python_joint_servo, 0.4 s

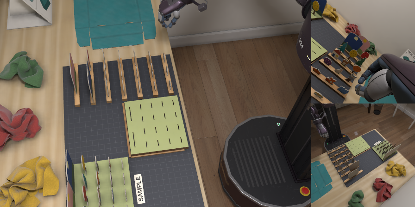R joints 119 57 -120 114 66 -59 66, 529 -210 239, 5 0 -100, 100 -1 5, 0, tips 13 31 103, 14 46 103, 5 37 62, -8 34 55, -18 33 49. Torso joints 661. Base. Camera 727 744 1206, -9 -55 -83, -99 16 0
arm.servo_j([2.084, 0.990, -2.088, 1.991, 1.154, -1.023, 1.153])
arm.gripper.move(0.000)
arm.move_thumb(0.013, 0.031, 0.103)
arm.move_index(0.014, 0.046, 0.103)
arm.move_middle(0.005, 0.037, 0.062)
arm.move_ring(-0.008, 0.034, 0.055)
arm.move_little(-0.018, 0.033, 0.049)
torso.move(0.661)
base.move(0.000, 0.000, 0.000)

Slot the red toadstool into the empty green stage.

arm.servo_j([1.988, 1.035, -2.155, 2.001, 0.985, -0.924, 1.222])
arm.gripper.move(0.006)
arm.move_thumb(0.012, 0.026, 0.105)
arm.move_index(0.013, 0.053, 0.105)
arm.move_middle(0.005, 0.037, 0.063)
arm.move_ring(-0.008, 0.034, 0.056)
arm.move_little(-0.018, 0.033, 0.050)
torso.move(0.659)
